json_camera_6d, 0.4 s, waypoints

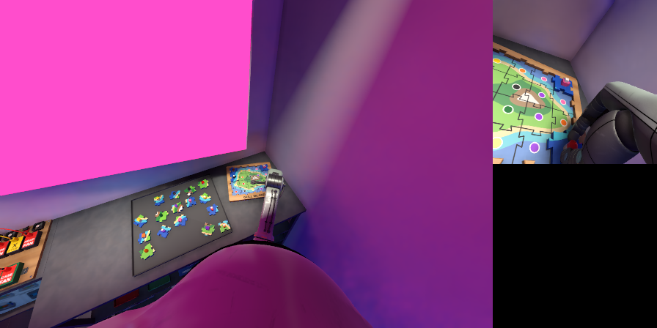R 139 121 985, 1 60 80, 28 -77 58, 4, tips 21 39 149, 22 70 150, 8 54 76, -14 52 67. Base. Head 9 50. Camera 868, 0 -65 -76
{"arm": {"position": [0.139, 0.121, 0.985], "rotation": [-0.960, -0.215, 0.177, 0.279, -0.767, 0.578], "gripper": 0.004, "thumb": [0.021, 0.039, 0.149], "index": [0.022, 0.070, 0.150], "middle": [0.008, 0.054, 0.076], "ring": [-0.014, 0.052, 0.067]}, "base": [0.000, 0.000, 0.000], "head": [0.150, 0.868]}

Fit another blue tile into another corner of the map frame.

{"arm": {"position": [0.138, 0.110, 0.971], "rotation": [-0.962, -0.212, 0.175, 0.274, -0.768, 0.579], "gripper": 0.018, "thumb": [0.020, 0.030, 0.149], "index": [0.020, 0.081, 0.149], "middle": [0.008, 0.051, 0.086], "ring": [-0.014, 0.050, 0.076]}, "base": [0.000, 0.000, 0.000], "head": [0.150, 0.868]}
